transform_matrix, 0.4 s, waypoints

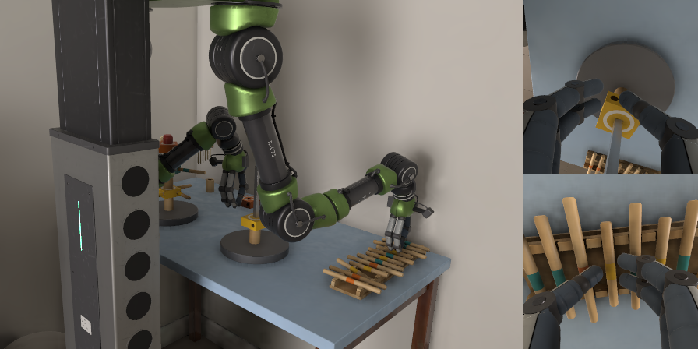R 567 -364 51, -7 -1 -100, -100 -6 7, 15, tips 0 -17 146, 12 15 146, -12 15 147. L 302 23 137, -12 -15 -98, 97 19 -15, 17, tips 0 17 146, 12 -16 147, -12 -16 147. Base. Camera -634 -940 582, 71 65 -26, 69 -73 4
right matrix: 0.056 -0.996 -0.073 0.567 -0.998 -0.056 -0.006 -0.364 0.002 0.073 -0.997 0.051; gripper: 0.015; thumb: 0.000 -0.017 0.146; index: 0.012 0.015 0.146; middle: -0.012 0.015 0.147
left matrix: -0.211 0.970 -0.123 0.302 0.970 0.192 -0.149 0.023 -0.120 -0.151 -0.981 0.137; gripper: 0.017; thumb: 0.000 0.017 0.146; index: 0.012 -0.016 0.147; middle: -0.012 -0.016 0.147
base: 0.000 0.000 0.000

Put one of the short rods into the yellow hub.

right matrix: 0.056 -0.996 -0.071 0.566 -0.998 -0.056 -0.006 -0.364 0.002 0.071 -0.997 0.031; gripper: 0.010; thumb: 0.000 -0.013 0.144; index: 0.012 0.013 0.145; middle: -0.012 0.012 0.145
left matrix: -0.211 0.970 -0.123 0.302 0.970 0.192 -0.149 0.023 -0.121 -0.151 -0.981 0.137; thumb: 0.000 0.017 0.145; middle: -0.012 -0.017 0.147
